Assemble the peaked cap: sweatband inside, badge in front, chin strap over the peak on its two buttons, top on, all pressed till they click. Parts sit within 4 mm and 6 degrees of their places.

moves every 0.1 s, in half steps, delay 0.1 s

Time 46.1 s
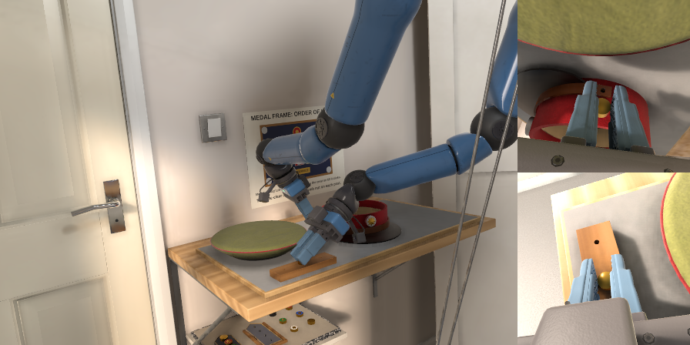C508 R517585473428561467458500591017e632521478 L534580536546588511476500597016e543510460

R502492499
R502482499
R503466501494506494500
R504444502481518488500
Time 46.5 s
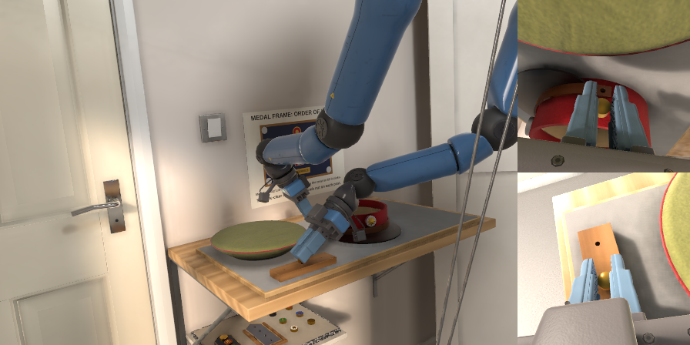C508 R517582473429562467459501591016e634521478 L534580536546588511476500597016e543510460

R523440518467534481500
R561456544456546475500
R585472564448554474500
R597482571447556472500
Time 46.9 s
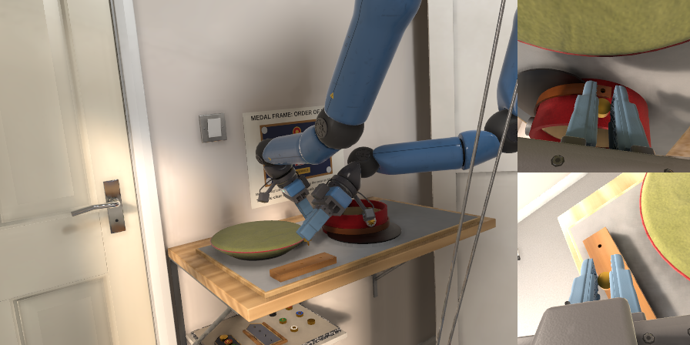C508 R526571479429564470488531594016e646524476 L534580536546588511476500597016e543510460

R600486572447556472500
R600486572447558472500
R598488573448558474500
R593490574448558474500
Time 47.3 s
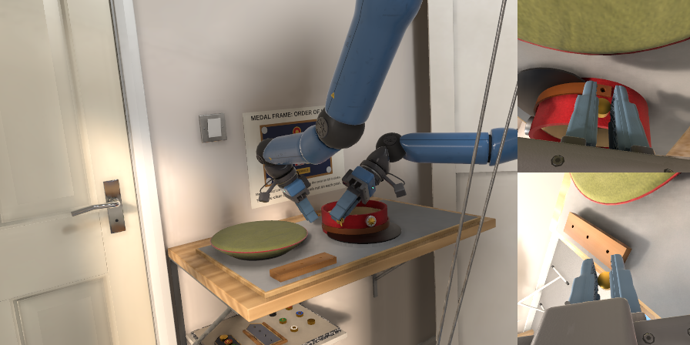C508 R548568495430567474535563569016e660525472 L534580536546588511476500597016e543510460

R590496576448558474500
R584500577449558475500
R576506580450560477500
R571510583450562477500
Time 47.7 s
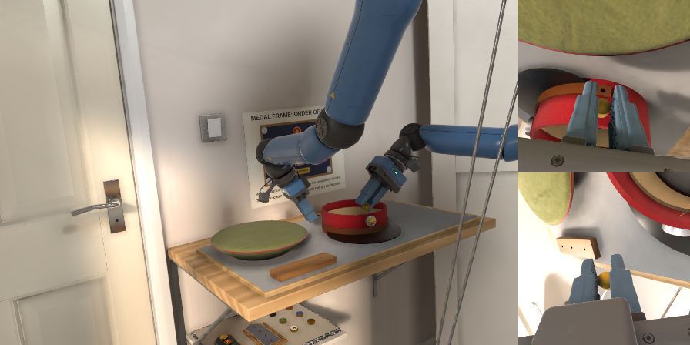C508 R568567512432570478568571517016e663524468 L534580536546588511476500597016e543510460

R568512582450562477500
R568512582450562477500
R568512582451562479500
R569514584451562479500
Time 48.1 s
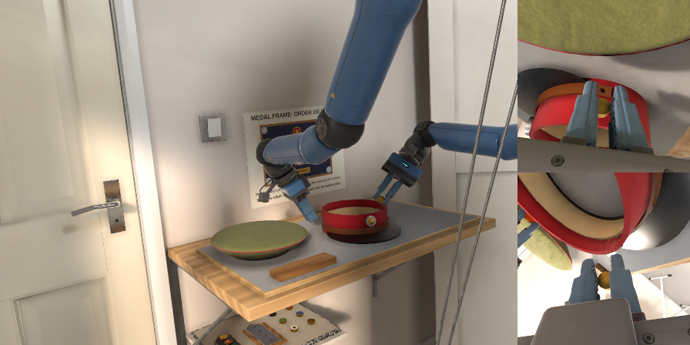C508 R583569530434573482572554457016e659525471 L534580536546588511476500597016e543510460

R565516582452562476500 L500502500
R560522576452564476500 L498508501
R543536565455562481500 L496514500501502502500
R525550551462556484500 L493518500
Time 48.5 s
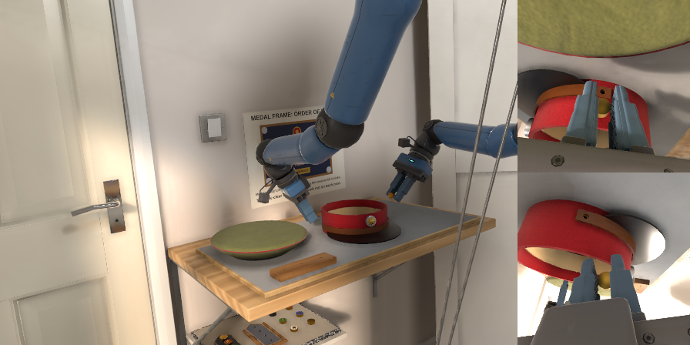C508 R597573547438577484546519413016e656524481 L534581536546588511476500597016e543510461

R510558531471540488500 L493522500
R499558513486520492500 L496524500
R492548503 L501522502
R491530496 L508518502
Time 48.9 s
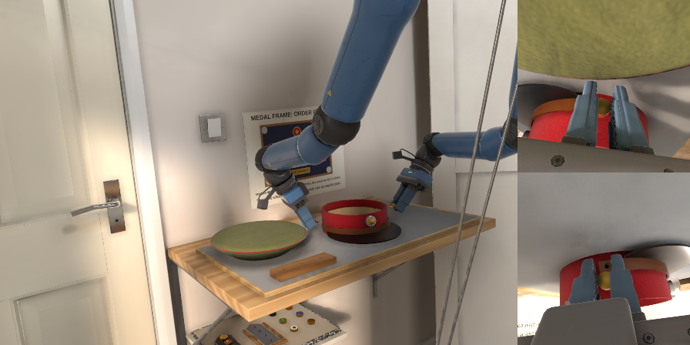C508 R599586553440579485524500403016e654524486 L533586536545589511477500597016e541508463

R491516496 L510512501
R492506498 L508506502
R494500499 L507502500
L503500501
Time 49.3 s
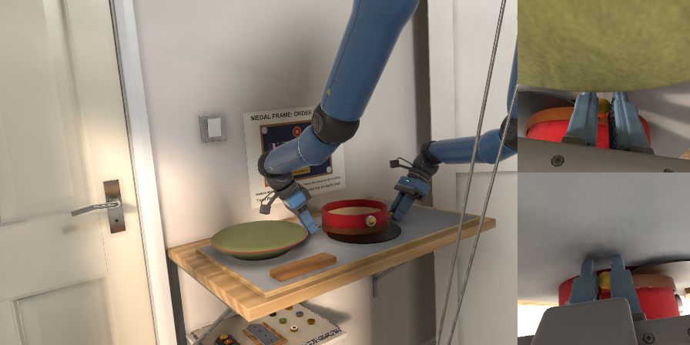C508 R597589552440579485524500403016e654524486 L535589537545589511477500597016e542508464

R499500498
hold
hold
R499500498500502500500 L503500501498500501500
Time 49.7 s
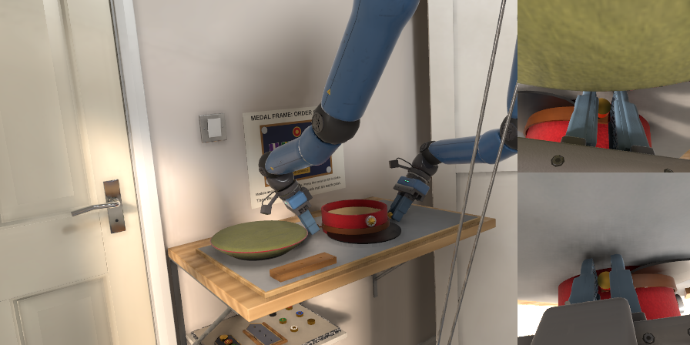C508 R596589552440579485524500403016e654524486 L535589537545589511477500597016e542508464

R495500496 L504500500
R493498497 L507498500499500503500
R492498498 L507498500
R493500500 L507500500
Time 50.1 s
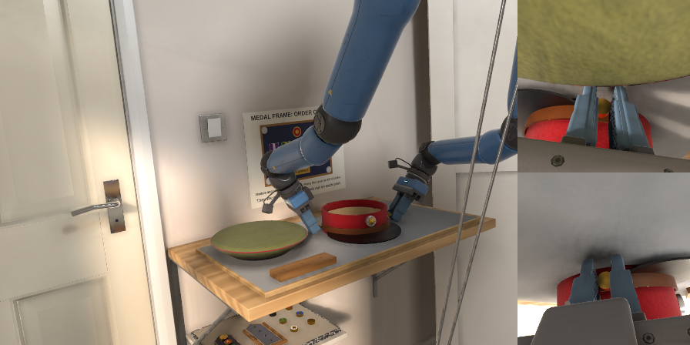C508 R595589551440579486523500403016e654524486 L536589537544589510476500597016e543508464

R493500500 L508500502
R490498499 L511500503
R489498497 L511500503
R485500495 L514500503
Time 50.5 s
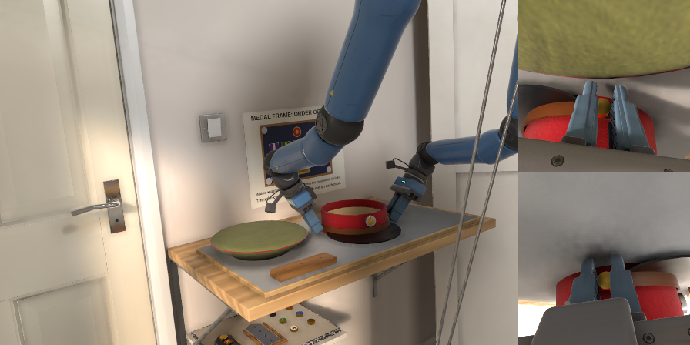C508 R593590551441579486523500403016e653524486 L538589538544589510476500597016e544509463

R485498495 L515500502
R481498493 L521500503501500497500
R480500494 L522500505
R485500495 L518500503
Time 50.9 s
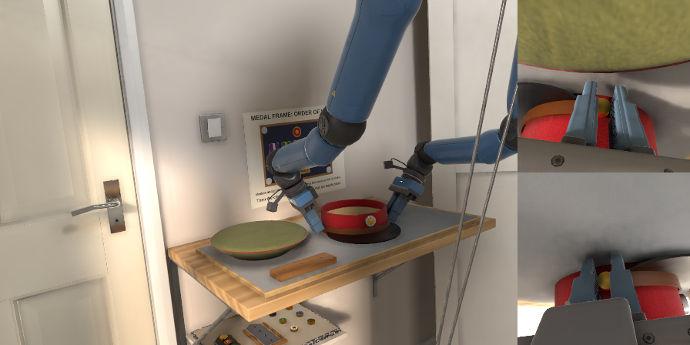C508 R592590551442580486523500403017e653524486 L538589538542590510476500597017e545509463

R492498498 L513500501
R499498498 L507500500
R502498499 L502500499
R502500499 L499500498
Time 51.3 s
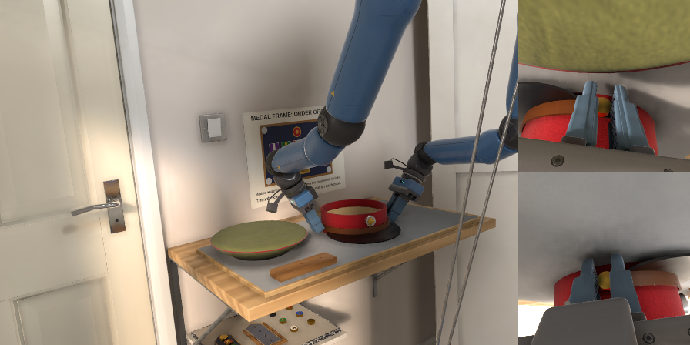C508 R592589551441579486523500403016e653524486 L538589538544589511476500597016e544509463

hold
R503498501
hold
R500500500
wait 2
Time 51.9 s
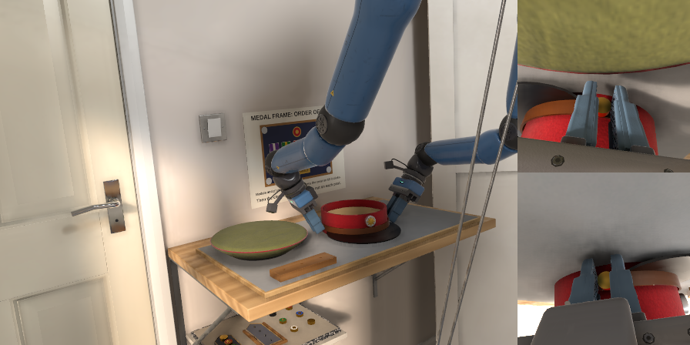C508 R592590551440579486523500403016e653524486 L538589538544589511476500597016e544509463

hold
R500498500500500500540 L499500498500500500540
R502498499500500500540 L499500498500500500540
R502498499500500500540 L499500498500500500540
R500500500500500500540 L499500498500500500540
R499500498500500500528 L500500500500500500538
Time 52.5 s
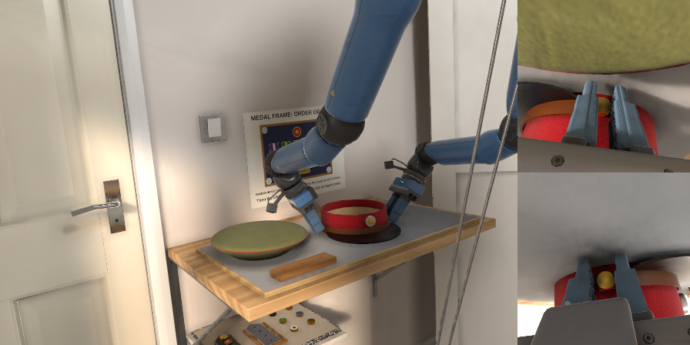C508 R593590551440579486523500403039e653524486 L538589538544589511476500597029e544509463

hold
L500498500
hold
R501498502
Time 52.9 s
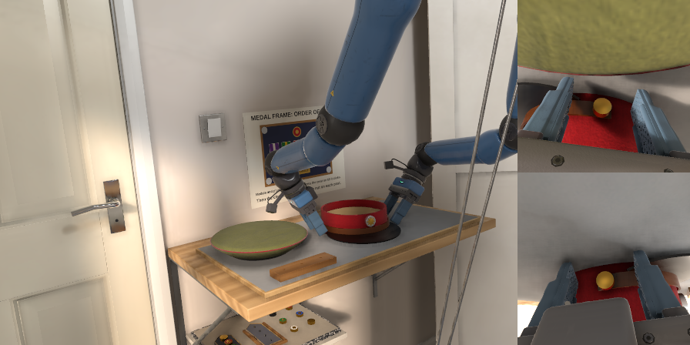C508 R592590551440579486523500403060e653524486 L538589538544589511476500597060e544509463

R509490504 L492492498
R519478504 L480480494
R513456501501498497500 L471460488
R496432498 L462442481499498503500
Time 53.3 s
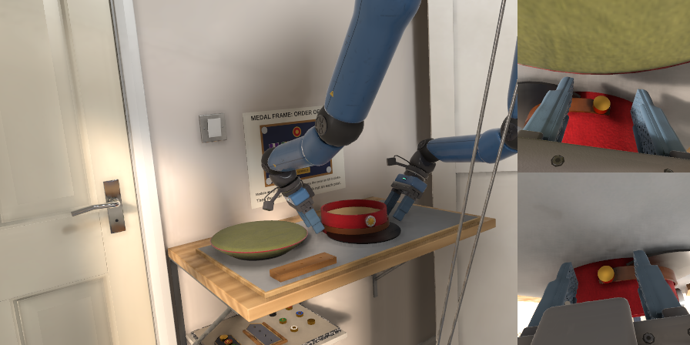C508 R595584552441580486524500403060e654524485 L534584536544589511476500597060e543510461

R470420490501496494500 L445442469498494504500
R444418483504492491500 L422452455496490505500
R418444478504490488500 L407472445497488507500
R399478474505488485500 L400492442497488507500
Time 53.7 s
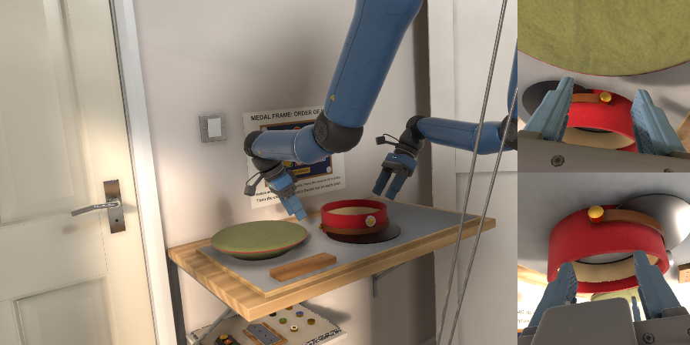C508 R584568549447584485529501404060e651523487 L518574527539591512469500595060e540512455

R388496471507486484500 L397502442495488508500
R388500471507486484500 L396502443496488509500
R389504470507486484500 L397502442496488509500
R390506472508486486500 L399502441495488508500
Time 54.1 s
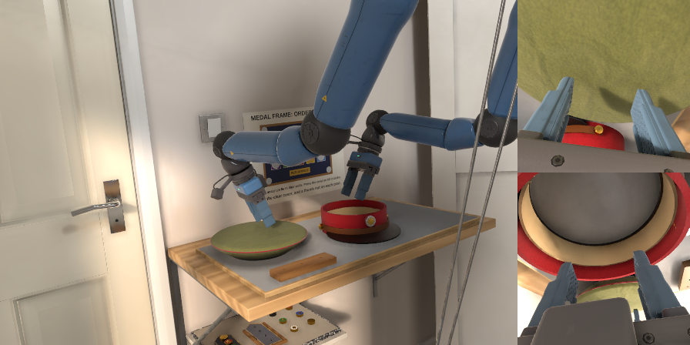C508 R558569542461591484539501408060e637520494 L495574515532594513460501592060e532511451

R392514471508486486500 L401506440495488508500
R395524472508488486500 L399510441496488509500
R410530476506490487500 L410514448496488509500
R426534483505492490500 L426514457497490507500
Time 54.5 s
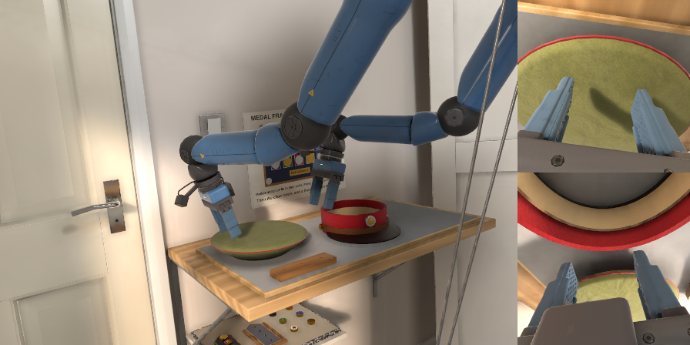C508 R535573537473595486548501412060e618511500 L473577502525596513452501588060e522507448

R447530486503494493500 L445512469498494504500
R464522492501494494500 L463508478498496504500
R481512496 L480504487
hold
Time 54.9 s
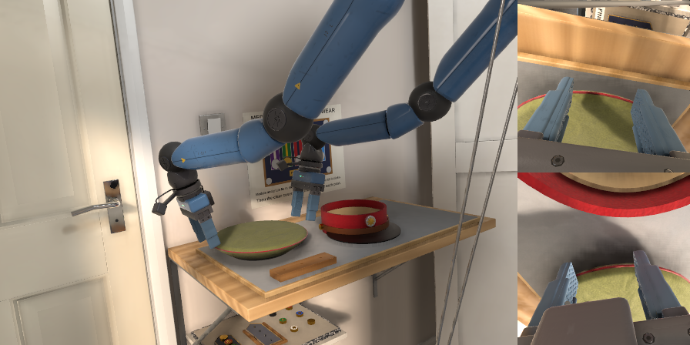C508 R526579534478597486552499414060e606502503 L463579497523596513449501586060e516503448

hold
hold
hold
R501516502502500499500 L500516500
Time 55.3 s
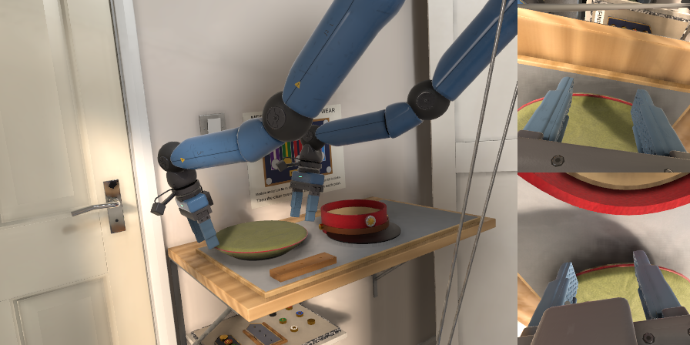C508 R526579534478596486551500414060e606502503 L464579497523597513449501586060e516503448

R500530500 L500532500501500502500
R498534497 L504534502
R495530496 L507528503
R492518495 L509518506
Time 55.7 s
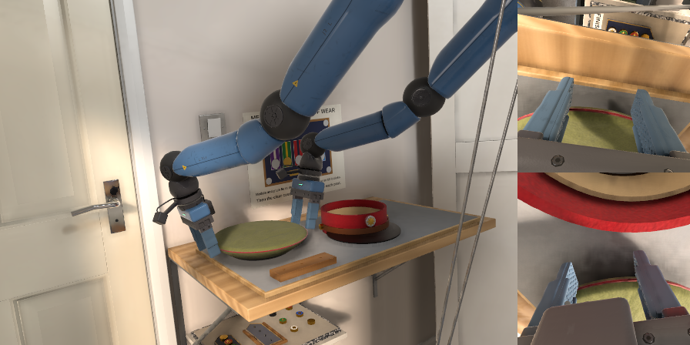C508 R526585534478597487552500414060e604500504 L464585497522597513449500586060e515502449

R490506492 L511508507
R489500493 L511500507
R492498495 L509496504
R496482498 L506482501
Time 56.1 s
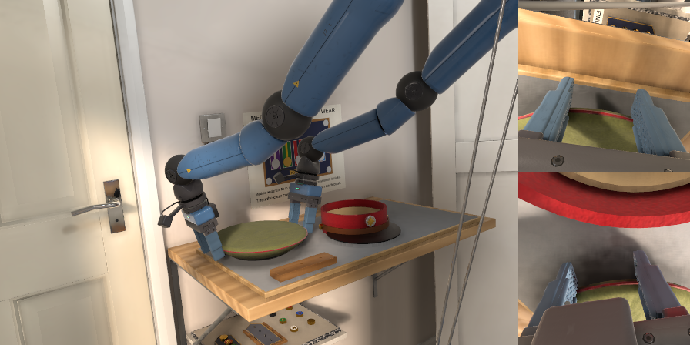C508 R524587533478597487551500414060e600496505 L466586498522597513449500586060e516503449

R499464498 L508468502
R512450504 L521452508
R529438512 L538440516
R553432521 L563434524
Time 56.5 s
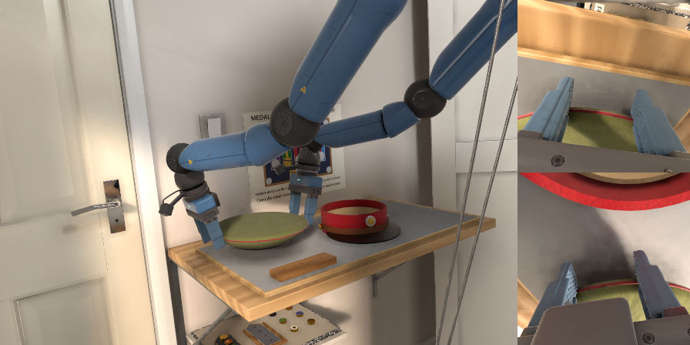C508 R527577534479597487552500414060e608504503 L469577500521597513448499586060e522508447

R573432530 L582434533
R589446536 L598448540
R595464539 L605466543
R601486541 L609486545
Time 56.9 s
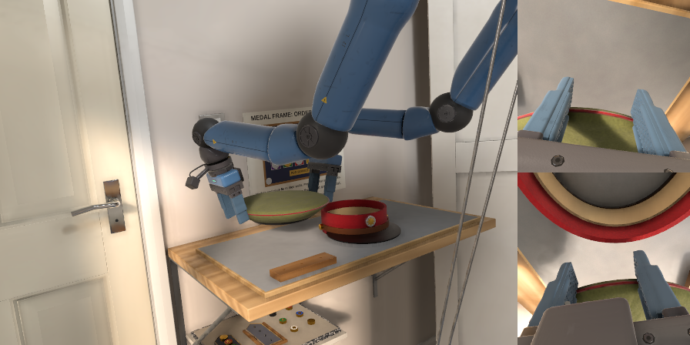C508 R546565542478597487552500414060e622513501 L488566507521597513448499586060e535514446

R601500540 L610500547
R601504541 L610506547
R604504541 L611506546
R604506541 L611506546
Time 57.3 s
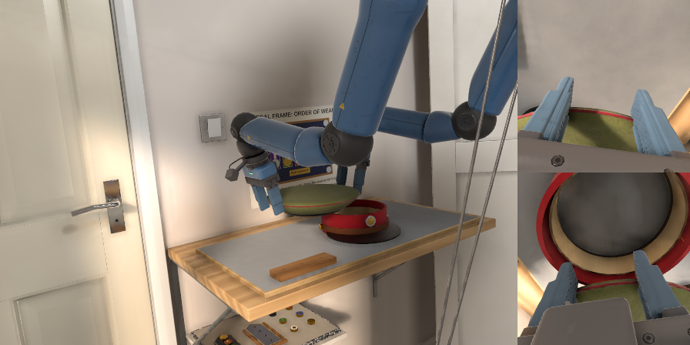C508 R569566552478597487552500414060e635518500 L511566517521597513448500586060e546518445

R600506539 L609504545
R588504535 L595504539
R572504528 L580504533
R553504521 L563504524501500497500
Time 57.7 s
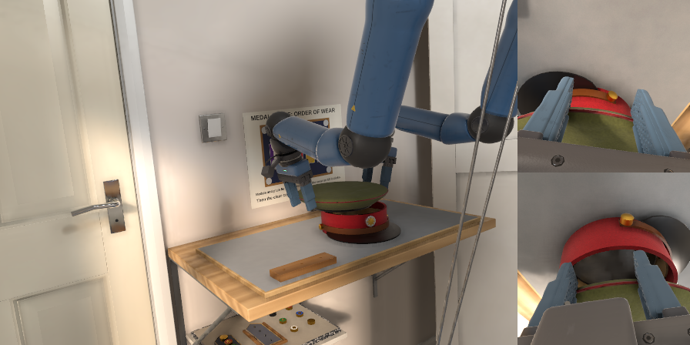C508 R589567560478597487552500414060e643520499 L531568525521597513448500586060e553519445

R536502513 L544502517
R518500505 L525500510
hold
hold
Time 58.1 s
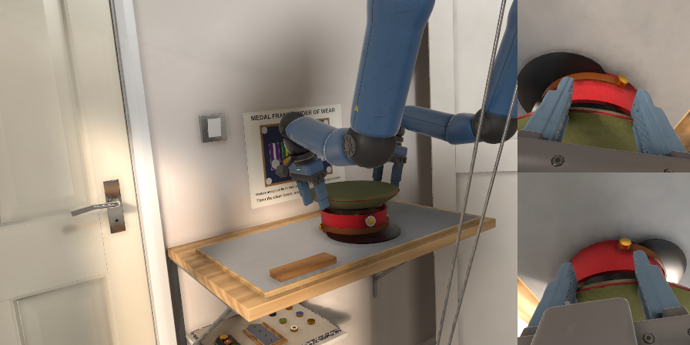C508 R595568562478597487552500414060e644520499 L537568527521597513448500585060e554519446

hold
R495502496 L504502502
R493506497 L501506502
R495510496 L502510503
R496514498 L504514502
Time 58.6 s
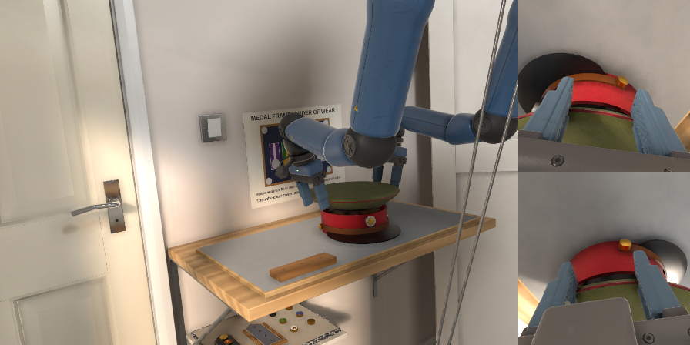C508 R594569562479597487552500414060e644520499 L536569527521597513448500586060e554519446

R496514498 L504514502
R498510497 L503512501
R506504501 L495504496
R513496506 L487494491
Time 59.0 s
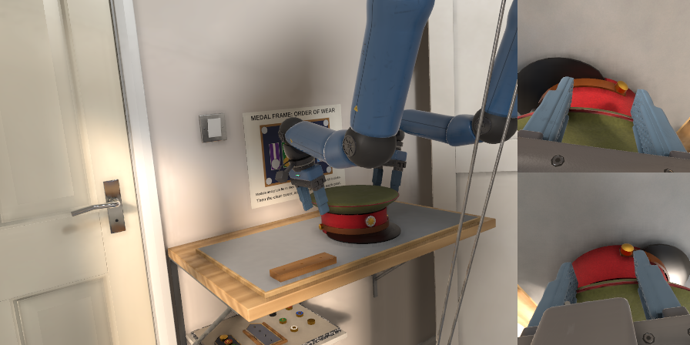C508 R594572562478597487552500414060e644520499 L536572527522597513448500586060e554519445

R510480505 L491478494
R500464500 L503466501
R480464487 L521464515
R458470474 L541470524
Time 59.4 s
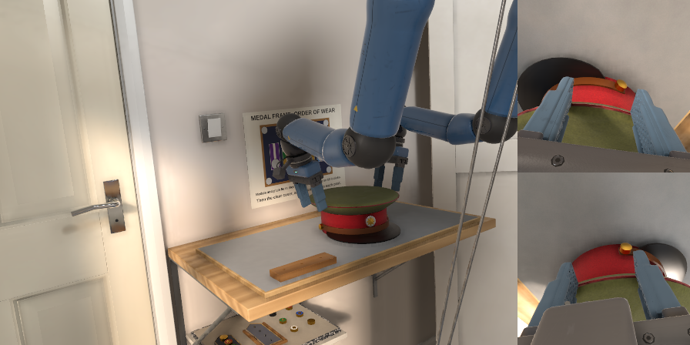C508 R595567562478597487551500414060e644520499 L536567527522597513448500585060e554519446

R447480467 L553480533
R445488466 L555490534
R460500473 L542502526
R476512484 L526510515
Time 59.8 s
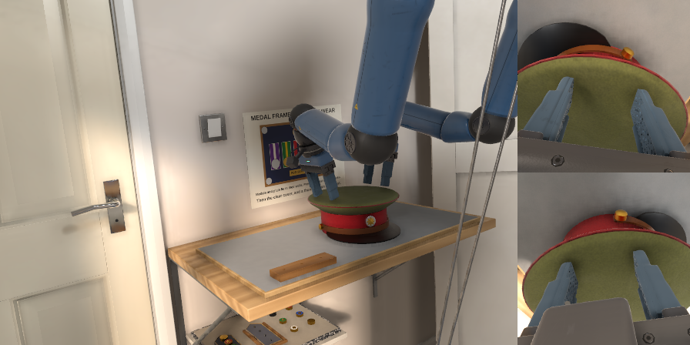C508 R584563555478597487551500414060e641519498 L547563534522597513448500586060e557518450

R489516493 L510514505
R496512498 L503512501
R499510498 L500512500
R499514498 L500514500
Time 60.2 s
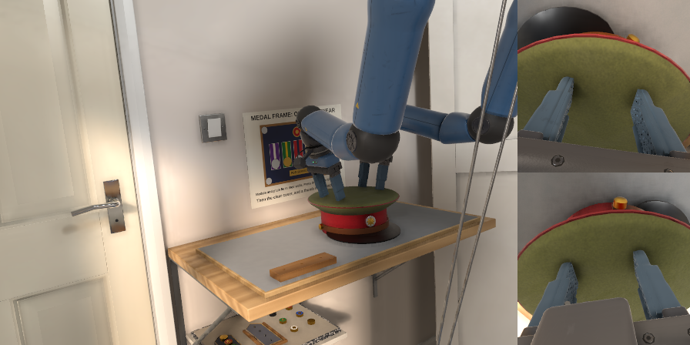C508 R582565554478597487551500414060e640519498 L549565535522597513448500586060e557518451

hold
hold
R501496502505500504534 L497498499507500503534
R505478504511500510500 L493480497511500507500
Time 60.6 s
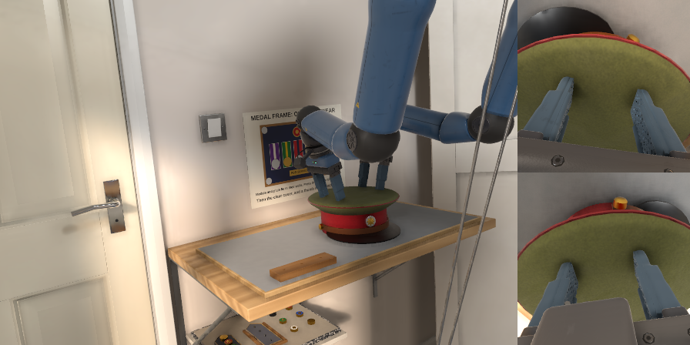C508 R582565554478597488551501414060e641520497 L549565535521597514448499586060e557518450

R521456511517500513500 L480458484516500511500
R542446511519500512500 L470446467519500512500
R567452512519500512500 L459452446519500512500
R583464516516500511500 L449462433518500510500
